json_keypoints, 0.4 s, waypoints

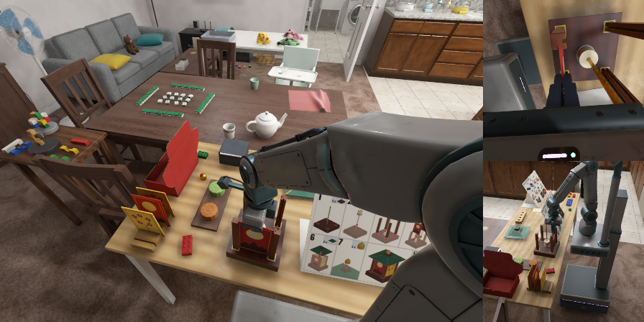R 303 198 193, 0 0 -100, 100 -6 0, 2. Base. Camera 3 168 725, 70 16 -69, 23 -97 0
{"arm": {"points": [303.6, 198.1, 313.2, 292.2, 198.9, 193.2, 314.2, 197.5, 193.2]}, "base": [0.0, 0.0, 0.000]}

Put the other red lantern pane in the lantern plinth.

{"arm": {"points": [303.5, 198.1, 310.4, 281.0, 199.6, 190.5, 324.9, 196.8, 190.3]}}
